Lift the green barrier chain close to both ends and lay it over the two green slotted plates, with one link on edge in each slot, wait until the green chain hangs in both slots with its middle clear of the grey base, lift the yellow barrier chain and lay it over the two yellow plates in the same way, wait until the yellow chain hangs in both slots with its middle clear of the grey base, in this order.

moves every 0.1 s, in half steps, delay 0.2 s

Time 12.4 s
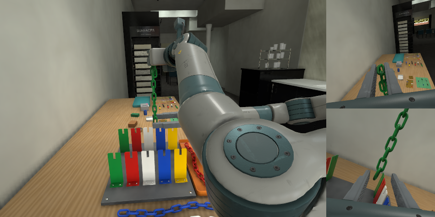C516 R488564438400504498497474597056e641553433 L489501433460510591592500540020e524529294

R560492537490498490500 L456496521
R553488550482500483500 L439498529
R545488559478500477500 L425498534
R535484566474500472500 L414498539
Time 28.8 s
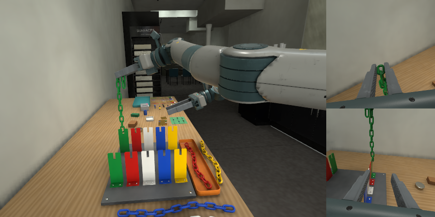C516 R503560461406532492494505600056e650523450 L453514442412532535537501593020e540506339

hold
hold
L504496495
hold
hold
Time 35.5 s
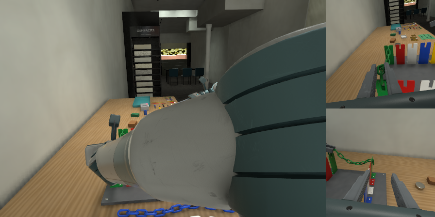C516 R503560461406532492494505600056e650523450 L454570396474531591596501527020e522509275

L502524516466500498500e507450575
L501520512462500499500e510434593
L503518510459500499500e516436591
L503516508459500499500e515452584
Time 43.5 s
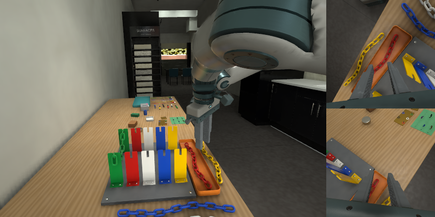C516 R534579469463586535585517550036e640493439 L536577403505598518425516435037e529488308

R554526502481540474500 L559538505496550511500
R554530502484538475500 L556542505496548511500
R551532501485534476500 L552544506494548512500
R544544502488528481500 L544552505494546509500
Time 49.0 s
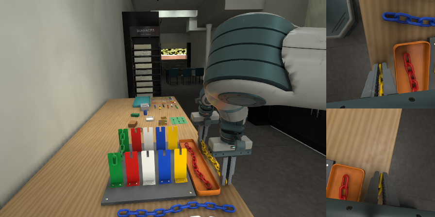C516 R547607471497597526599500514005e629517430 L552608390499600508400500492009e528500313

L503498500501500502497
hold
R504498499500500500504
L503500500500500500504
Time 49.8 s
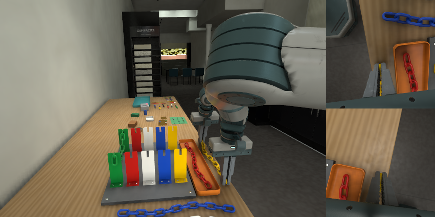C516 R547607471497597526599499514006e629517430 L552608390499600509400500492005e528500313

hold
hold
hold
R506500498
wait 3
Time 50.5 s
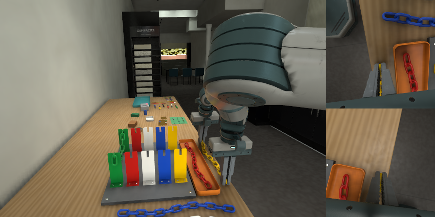C516 R547607471497597526599499514006e629517430 L552608390499600509400500492005e528500313

R506494498 L504494502
R505486496500500503500 L502486503
R506472495500500507500 L501470504500502503500
R505454494501498512500 L501454504499504508500e510466513
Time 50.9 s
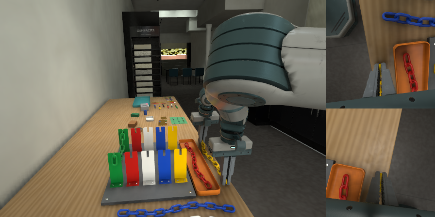C516 R548607471497597526599499514006e629517430 L552607390499600509400500492006e528500313

R501436492502496516500 L499438506496506515500
R497424490502496523500e545426543 L496426505496508521500
R489416488503494530500e554420545 L485416504493512528500
R481412484503494538500 L476412501491514534500
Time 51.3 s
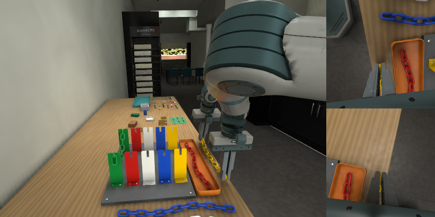C516 R547600470491596527599505515006e635506437 L551600391494600508400495494006e530493315

R472412483505492544500e562444549 L467412500490516540500
R464414482505492546500e561458544 L459416496490516543500
R454420482506490548500e552472536 L451422495490516543500
R447424483507490550500 L447428493489518546500
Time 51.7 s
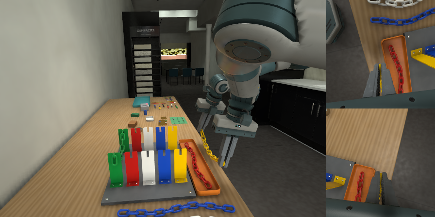C516 R544587468470591529595525519006e645494445 L547587391477597505403477502006e535481318

R444432482507490550500 L443434491489518546500
R443436481507490550500 L442436489489518546500e522466516
R443442481507490550500 L440440487489518546500e512482509
R443446481506490551500 L440446487489518546500e506494508
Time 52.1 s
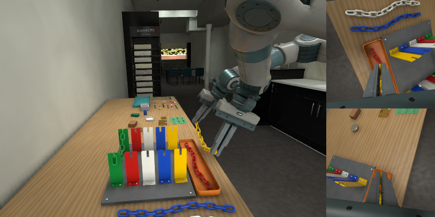C516 R535575466446578531584548525006e652491449 L538576390454589503412454513006e539472321

R443454481506490551500 L440454487491518544500e500506507
R442460479506490551500 L440460490491518544500e495518506
R443466481509490551500 L441466492489518546500e489530506
R443470481509490551500 L441472492489518546500e488538507
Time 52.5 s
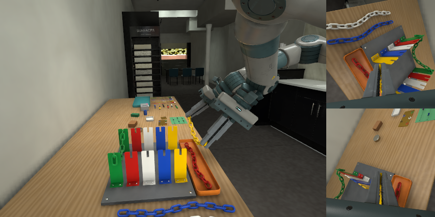C516 R527568464428563530570565530006e654494451 L530569389437577504425438523006e540471321

R446478481509492551500 L445480494489518546500e491538514
R450484480509492551500 L446488495491518544500e498530521
R456494478507492550500 L454494499493516543500
R463500480508494547500 L458498501493516540500
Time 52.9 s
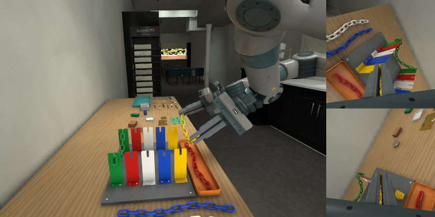C516 R516563460411537528546581537006e657517455 L519564388419558508448422535006e538477323

R471504484506494541500 L467502502494514535500
R476508485505496534500 L472504503493512528500
R486508488505498526500 L481504502496508521500
R491508492503498518500 L490506503496506515500
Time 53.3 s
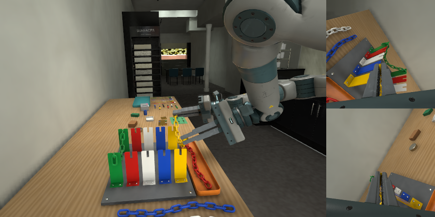C516 R509563457404514525524588541006e657541451 L512564388409540513469415542006e539480327

R498506494503500510500
R500502497 L498500501
hold
hold
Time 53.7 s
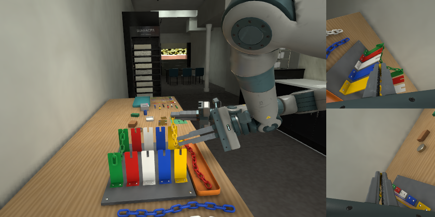C516 R507564456403505524515589542006e657551448 L510565389407533516477414545006e540482329

hold
hold
hold
R502496499 L500498497
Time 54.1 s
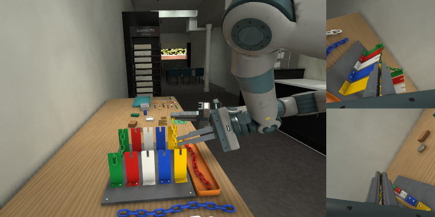C516 R507564456403504524515589543006e657551447 L510565389407532516477414545006e540482329

R499496498
hold
hold
hold
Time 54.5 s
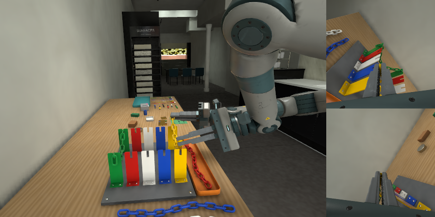C516 R507564456403504524515589543006e657551447 L510565389407532516477414545006e540482329

hold
R503498500 L502500499
R503502500 L500502500
R501506502 L500508500
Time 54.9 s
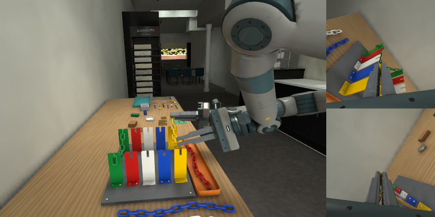C516 R507564456403504524515589543006e657551447 L510565389407532516477414545006e540482329

R500510500 L500514500
R500514500497500500500 L500518500503500500500
R500518500493500500500 L500522497507500500500
R501520502487500500500 L502522496513500500500
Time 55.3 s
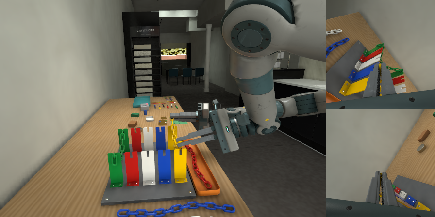C516 R507566456403504524515589543006e657552446 L509567389407532515477414545006e540484330

R504524505482500499500 L502524493518500501500
R503524508474500499500 L504524492524500502500
R503526508469500498500 L504526492530500503500
R504526505462500499500 L504524495535500504500
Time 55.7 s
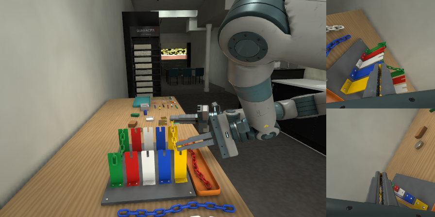C516 R507570457403507524515592536006e657554445 L509571388407531518477411538006e538489329

R503528500458500497500 L505524496540502503500
R503528500458500497500 L503524498541502504500
R503524498459500496500 L502522499540500503500e489552496
R503520498465500496500 L503518500532500503500
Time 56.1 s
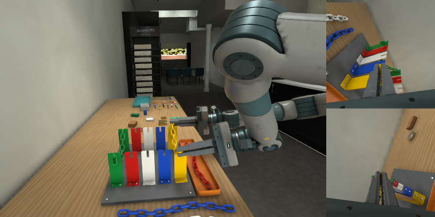C516 R507574458403512522516597516006e657555445 L510575388406526523479405521006e535497327

R503514498475500496500 L503512500525500504500
R503508498484500499500
hold
hold
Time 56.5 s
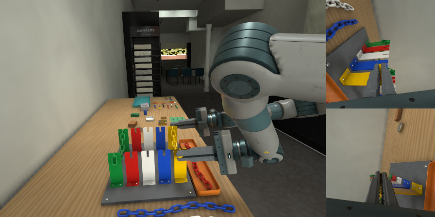C516 R507578457403518519518598498006e657553446 L510578388406520527480402504006e534502327

hold
hold
hold
hold
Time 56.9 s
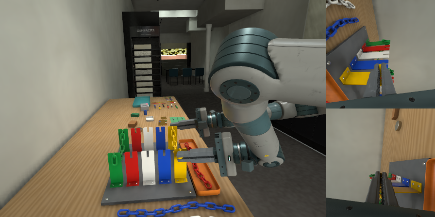C516 R507578457403518519517598496006e657553446 L510579388406519528481402502006e534503327

R502498499500500500510 L503498500502500499510
R502498499500500500503 L503498500502500499503
R504496499 L504498499500500500506
R507496500 L506498495
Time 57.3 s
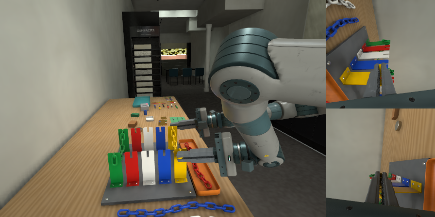C516 R507578457403518519517598496016e657553446 L510579388406519528480402502014e534503327

R516494501500500500512 L514494492500500500511
R526490501 L525490486
R538476501500500500519 L537476480500500500507
R550460503 L548460474
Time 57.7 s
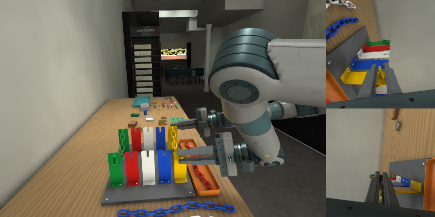C516 R508578457403518519518598496019e658553447 L511578387406519528480402502019e534503327

R554436502500500500524 L554436472500500500524
R551412501e542428549 L551412474
R544400499500498500528e535416546 L543398477501500502527
R536396498e524412539 L534396482
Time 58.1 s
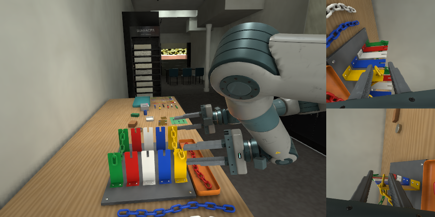C516 R515572458403518519517598496050e666547454 L518572384406520528480402502050e534498326

R526410495500498500512e517422530 L525408486500498500512
R519428496e510438520 L517426492
R512452496e503460510 L512450496
Re498478504
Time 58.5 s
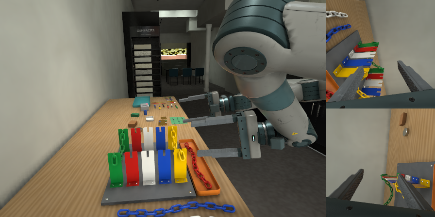C516 R520556458403518518517598496091e670534460 L523556381406520528480402502090e535487323

hold
hold
hold
hold
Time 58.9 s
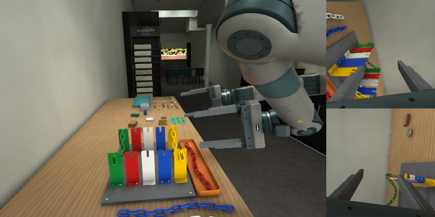C516 R521552458403518518517598496091e670532460 L524552381406520527480402502090e535485322

hold
hold
R502496499
hold
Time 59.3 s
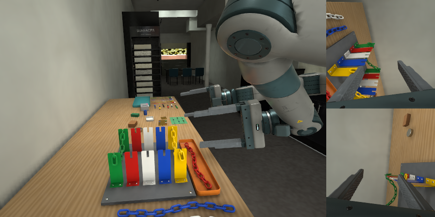C516 R521552458403518518517598496091e670531460 L524552381406520527480402502090e535485322

hold
hold
hold
hold
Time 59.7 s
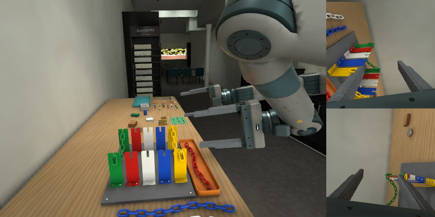C516 R521552458403518518517598496091e670531460 L524552381406520527480402502090e535485322

hold
hold
hold
hold
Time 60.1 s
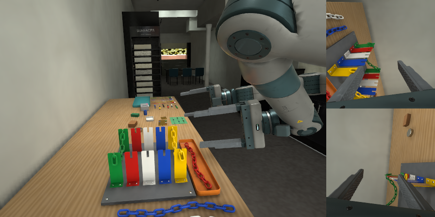C516 R521552458403518518517598496091e670531460 L524552381406520527480402502090e535485322

hold
hold
hold
hold
